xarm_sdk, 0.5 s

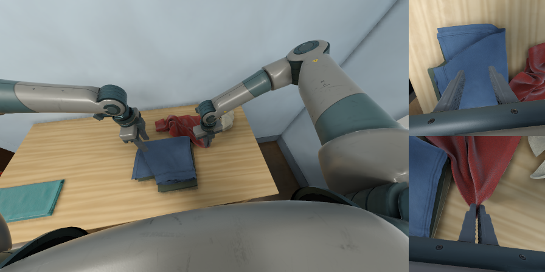R 478 -80 873, 0 0 -100, 23 -97 0, 6. L 466 209 982, 0 0 -100, 100 1 0, 50. Base. Head -9 57. Camera 125 -10 1524, 53 -8 -84, -15 -99 0
right.set_servo_cartesian([478.2, -80.4, 872.5, -180.0, 0.0, 13.0])
right.set_gripper_position(38)
left.set_servo_cartesian([465.9, 209.0, 982.1, -179.9, 0.2, 90.8])
left.set_gripper_position(334)
base.move(0.0, 0.0, 0.0)
head.move(-8.7, 57.3)

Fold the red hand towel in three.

right.set_servo_cartesian([532.3, -61.1, 936.1, -180.1, 0.1, 22.3])
right.set_gripper_position(47)
left.set_servo_cartesian([465.9, 209.4, 981.6, -179.9, 0.3, 90.9])
